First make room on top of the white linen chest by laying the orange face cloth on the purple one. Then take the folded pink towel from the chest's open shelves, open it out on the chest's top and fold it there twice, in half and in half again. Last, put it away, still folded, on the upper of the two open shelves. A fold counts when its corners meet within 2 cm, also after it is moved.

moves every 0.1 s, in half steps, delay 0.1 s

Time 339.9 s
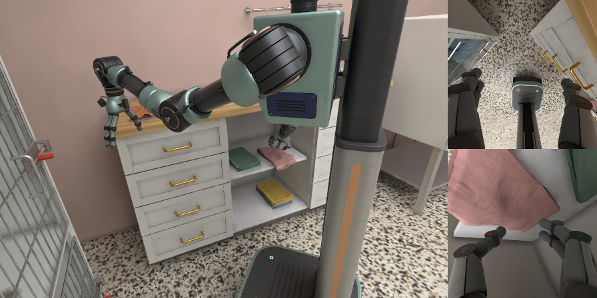C526 R569670596494578562407473525054t500464645i512535646m488535646e615567523 L404584465500600500541500591126t500575645i512426647m488426647e465552422

R494514514509476476500
R494520516508478478500
R492526516506484486500
R494530516502492492500
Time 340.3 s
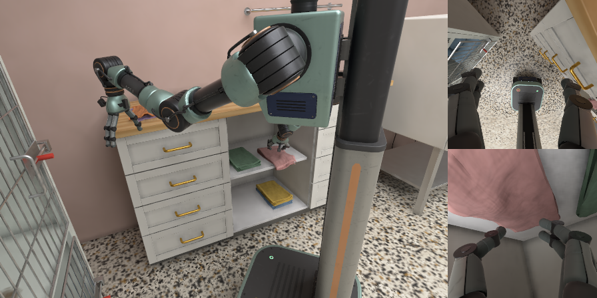C526 R567675599495576565401487508054t500464645i512535646m488535646e609574520 L404584465500600500541500591126t500575645i512426647m488426647e465552422

R496532512
R498532506
R498526498502500500500
R496520488
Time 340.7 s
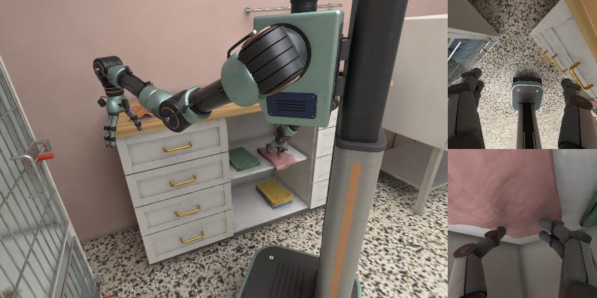C526 R567682601496576565401489507054t500464645i512535646m488535646e601580519 L404584465500600500541500591126t500575645i512426647m488426647e465552422

R495510476
R493502466
R493500458
R495500458
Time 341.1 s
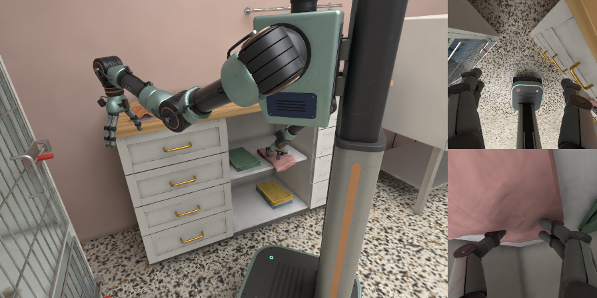C526 R565684596496575566401489507054t500464645i512535646m488535646e602581515 L404584465500600500541500591126t500575645i512426647m488426647e465552422

R497498462t500499501
R499498470
R498500482
hold
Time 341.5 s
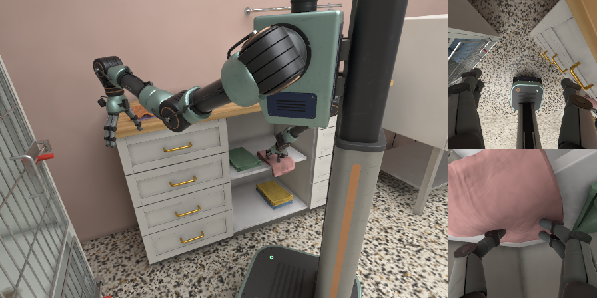C526 R564684589496575566401489507055t500463646i512535646m488535646e605581512 L404584465500600500541500591126t500575645i512426647m488426647e465552422

Ri500501501
hold
R502498498
hold
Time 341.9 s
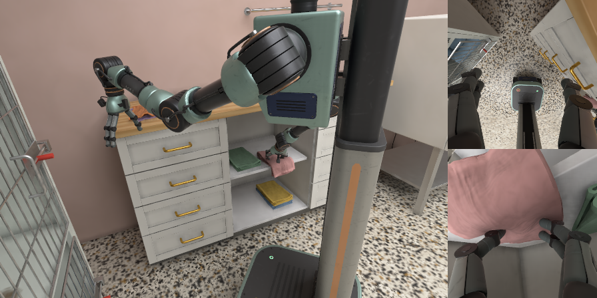C526 R564684589496575566401489507055t500463646i512536647m488535646e605581512 L404584465500600500541500591126t500575645i512426647m488426647e465552422

hold
R498500510t500500499
R494498522
R487498534
R483498542
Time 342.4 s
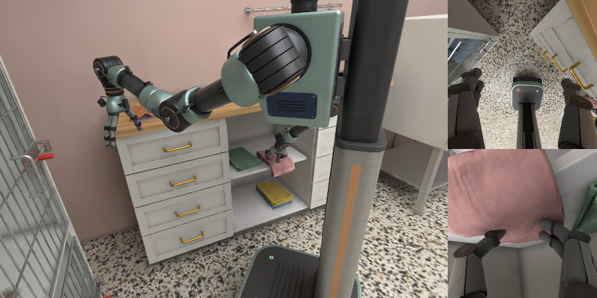C526 R563684592496575566401489507055t500463645i512536647m488535646e602582514 L404584465500600500541500591126t500575645i512426647m488426647e465552422

R483498546i500500499
R485498546
R485498544t500499501
R485498546i500501500
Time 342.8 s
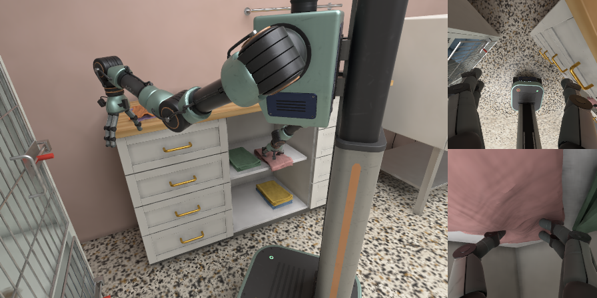C526 R559684603496575566401489507055t500463645i512535646m488535646e594583519 L404584465500600500541500591126t500575645i512426647m488426647e465552422

R483498546
R483498544
R485498544
R485494542t500501500i500501501
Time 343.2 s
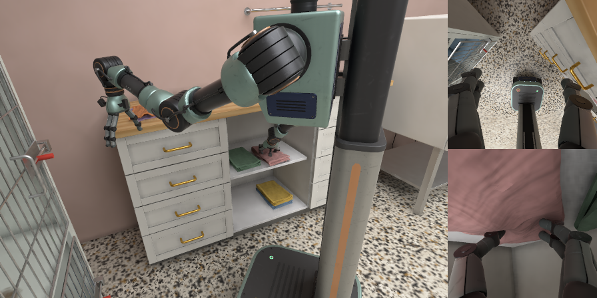C526 R556684612496575566401489507056t500463646i512535646m488535646e583583524 L404584465500600500541500591126t500575645i512426647m488426647e465552422

R492482522504498502500
R500466504508498504500i500501501
R506458492510500504500
R508454486508500502500i500499500
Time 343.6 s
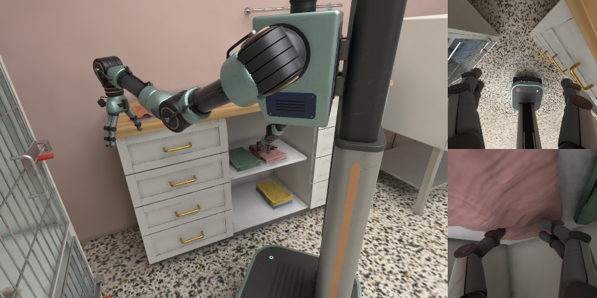C526 R555678616494572569401486506056t500463646i512536647m488535646e588582525 L404584465500600500541500591126t500575645i512426647m488426647e466552422

R517456470
R529458455 L500498498
R541466441
R550472433
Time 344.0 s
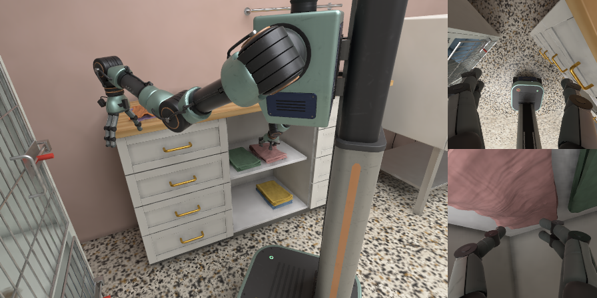C526 R560670607494572570401486506055t500463646i512536647m488535646e605575523 L404584465500600500541500591126t500575645i512426647m488426647e465552422

R552480431
R552486429
R550490433
R547492437
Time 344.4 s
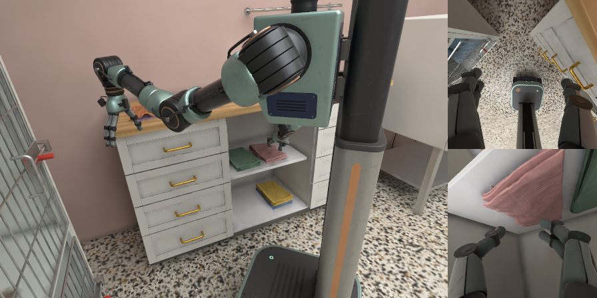C526 R570667594494571570401486505055t500463646i512536647m488535646e618566519 L404584465500600500541500591126t500575645i512426647m488426647e465552422

R535496451
R525498469
R512498484
hold
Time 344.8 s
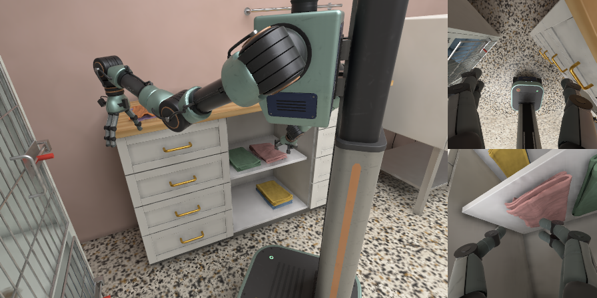C526 R577667585494571570401486505055t500463646i512536647m488535646e623563517 L404584465500600500541500591126t500575645i512426647m488426647e465552422

hold
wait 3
R498498500
hold
hold
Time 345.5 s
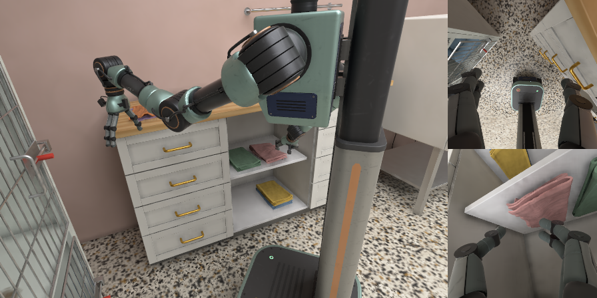C526 R577667585494571570401486505055t500463646i512536647m488535646e623563517 L404584465500600500541500591126t500575645i512426647m488426647e465552422

hold
R494496506
R484498516
R469504533500498498500
R457510545
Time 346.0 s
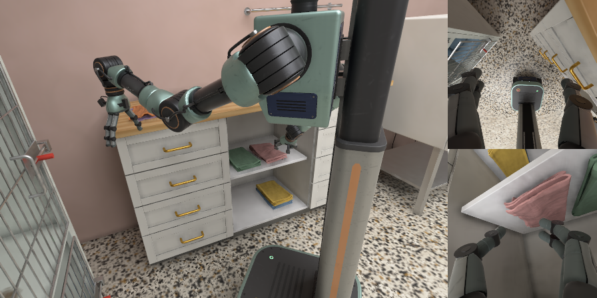C526 R574667588494571570401486505055t500463646i512536647m488535646e620566518 L404584465500600500541500591126t500575645i512426647m488426647e465552422

R451518553498498498500
R451524553498498498500
R461526547
R473526535
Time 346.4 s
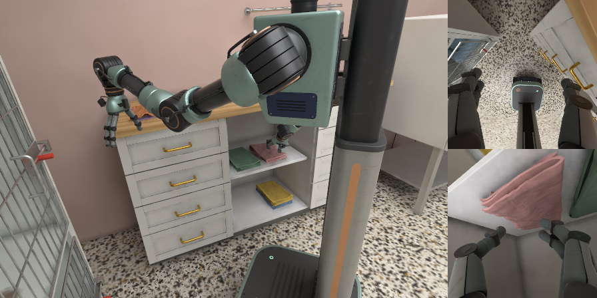C526 R564672599494572569401488504055t500463646i512536647m488535646e608575520 L404584465500600500541500591126t500575645i512426647m488426647e465552422

R479526526
R486524520
R490526516
R492528514
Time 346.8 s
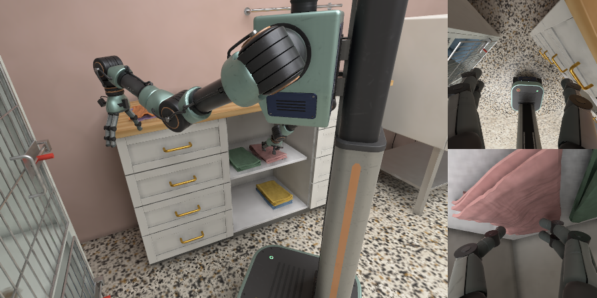C526 R560678605494572569401488504055t500463646i512536647m488535646e598581520 L404584465500600500541500591126t500575645i512426647m488426647e465552422

R494526510
R496520506
R502510492
R508502478
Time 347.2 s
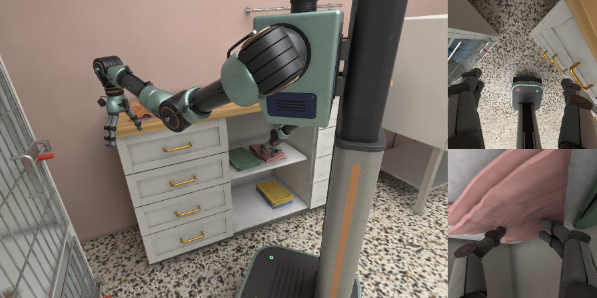C526 R558683607494572569401488504055t500464646i512535647m488535646e591584519 L404584465500600500541500591126t500575645i512426647m488426647e465552422

R513500466
R517498458
R521498452t500499500
R519500452i500500499
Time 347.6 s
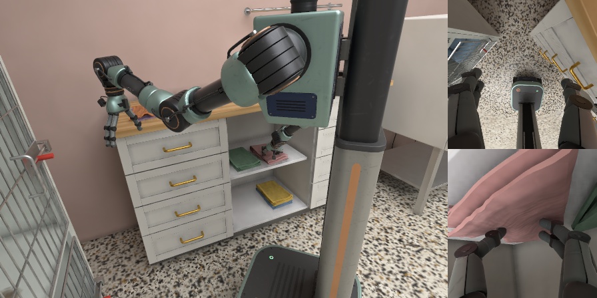C526 R561683600494572569401488504054t500464646i512535647m488535646e598583516 L404584465500600500541500591126t500575645i512426647m488426647e465552422

R519500452
R519500452t500498500
R517500460
R513496470
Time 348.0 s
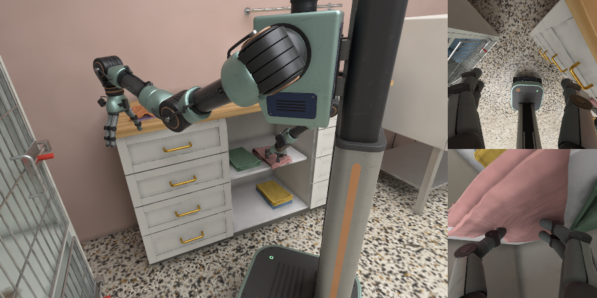C526 R564684591494572569401488504054t500464645i512536646m488535646e604582511 L404584465500600500541500591126t500575645i512426647m488426647e465552422

R508486482
R504476492
R502460500
R498452508
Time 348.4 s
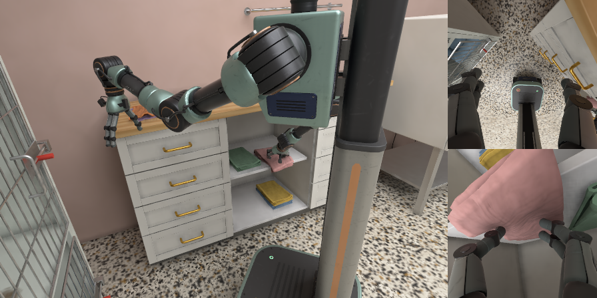C526 R566680588494572569401488504056t500463645i512535646m488535646e610578512 L404584465500600500541500591126t500575645i512426647m488426647e465552422

R489464530t500501500
R479482554
R472492569
R472496575
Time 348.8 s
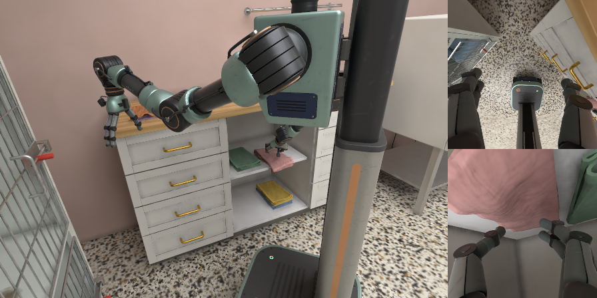C526 R562674599494572569401488504055t500463645i512535646m488535646e607577518 L404584465500600500541500591126t500575645i512426647m488426647e465552422

R472496569
R477498561
R485510542
R489520528
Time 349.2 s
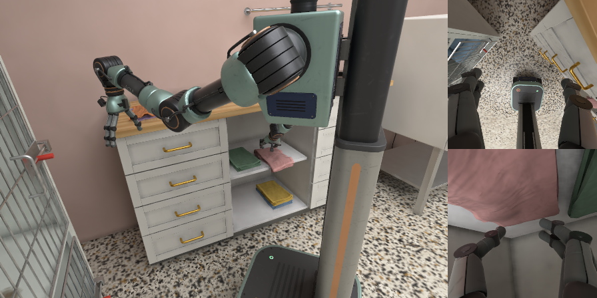C526 R556675612494572569401488504055t500463645i512535646m488536646e595580523 L404584465500600500541500591126t500575645i512426647m488426647e465552422

R494528516
R496530512
R496528506
R498524504
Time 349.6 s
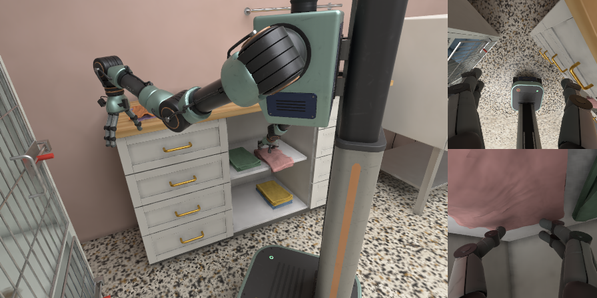C526 R555681615494572569401488504055t500463645i512535646m488535646e583583524 L404584465500600500541500591126t500575645i512426647m488426647e465552422

R500512500i500500501
R500502498
hold
hold
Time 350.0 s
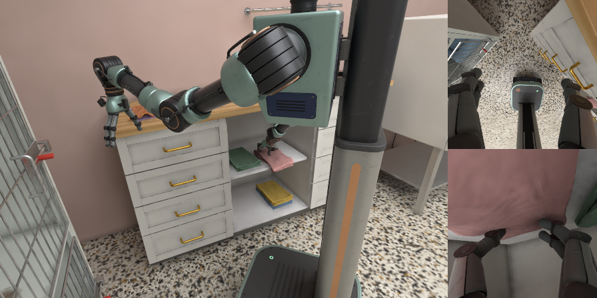C526 R555684616494572569401488504055t500463645i512535647m488535646e580584525 L404584465500600500541500591126t500575645i512426647m488426647e466552422

Ri500501500
hold
hold
R504498488
R509498476
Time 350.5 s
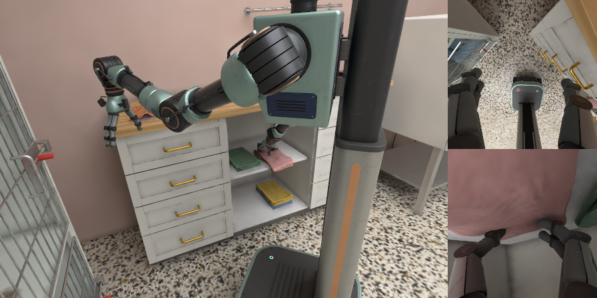C526 R555684614494572569401488504055t500464645i512535646m488535646e581584524 L404584465500600500541500591126t500575645i512426647m488426647e465552422

R515500462i500502500
R517498456t500499500
R519498454
R519500454
